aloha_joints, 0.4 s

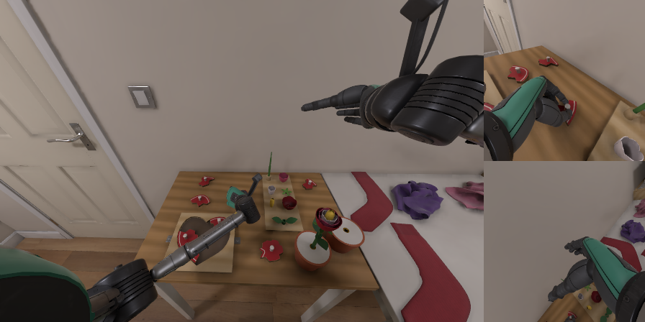R joints 83 49 -61 130 -147 83 -36, 517 -64 456, 63 67 -39, 71 -70 -6, 96, tips 15 -12 123, 21 106 124, 4 106 125, -13 107 122, -28 104 102. L joints 23 16 -42 88 -28 -77 134, 575 147 28, 67 -18 -72, -26 -97 0, 4, tips 15 -32 124, 16 -58 126, 6 -44 74, -9 -40 66, -21 -39 59. Torso joints 311. Camera 113 23 580, 76 21 -61, 26 -97 -2
[0.400, 0.275, -0.725, 1.538, -0.494, -1.336, 2.346, 0.05, 0.015, -0.032, 0.124, 0.016, -0.058, 0.126, 0.006, -0.044, 0.074, -0.009, -0.040, 0.066, -0.021, -0.039, 0.059, 1.446, 0.851, -1.068, 2.270, -2.564, 1.446, -0.631, 1.00, 0.015, -0.012, 0.123, 0.021, 0.106, 0.124, 0.004, 0.106, 0.125, -0.013, 0.107, 0.122, -0.028, 0.104, 0.102, 0.311]

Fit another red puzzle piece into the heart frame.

[0.401, 0.276, -0.722, 1.550, -0.491, -1.345, 2.337, 0.00, 0.016, -0.037, 0.123, 0.017, -0.053, 0.124, 0.006, -0.044, 0.071, -0.010, -0.040, 0.063, -0.021, -0.039, 0.056, 1.446, 0.851, -1.068, 2.270, -2.564, 1.446, -0.631, 1.00, 0.015, -0.012, 0.123, 0.021, 0.106, 0.124, 0.004, 0.106, 0.125, -0.013, 0.107, 0.122, -0.028, 0.104, 0.102, 0.311]
